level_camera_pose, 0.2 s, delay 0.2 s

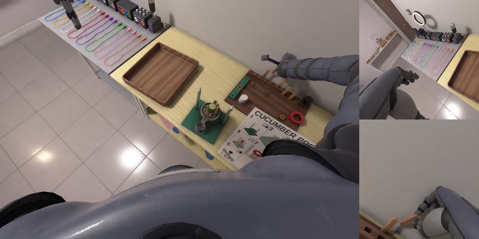R 542 626 590, 23 93 30, 56 -37 74, 0, tips 15 38 123, 17 55 124, 7 45 63, -10 43 56, -22 42 51. L -272 230 404, 0 100 0, 46 0 -89, 96, tips 15 12 123, 21 -106 124, 4 -106 125, -13 -107 122, -28 -104 102. Base. Head -12 66. Camera 754, 0 91 40, 100 0 0
R636656398523593530556463574000t500500500i500500500m500500500r500500500l500500500 L432557351500600500546500411096t500500500i500500500m500500500r500500500l500500500 B500500500 E500500

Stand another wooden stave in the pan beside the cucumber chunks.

R623643391518594529550466580000t502508498i501492497r500499500
